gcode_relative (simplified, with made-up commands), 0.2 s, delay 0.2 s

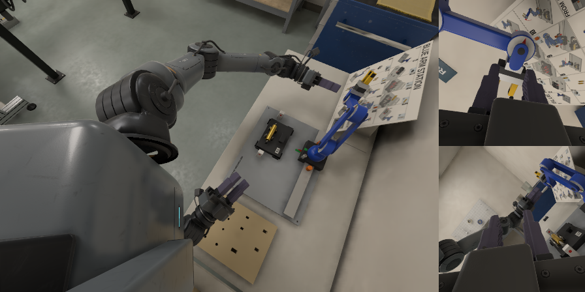R 233 145 993, 76 58 30, 61 -47 -64, 30. L 653 479 955, 82 -58 0, 44 63 -64, 34. Base. Head 85 68. Camera 165 56 1505, 3 37 -93, 100 -9 0

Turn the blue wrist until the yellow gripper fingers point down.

T2 G91 G1 X-0.1 Y-0.1 Z-1.4 A0.5 B-0.5 C0.0 S33.7
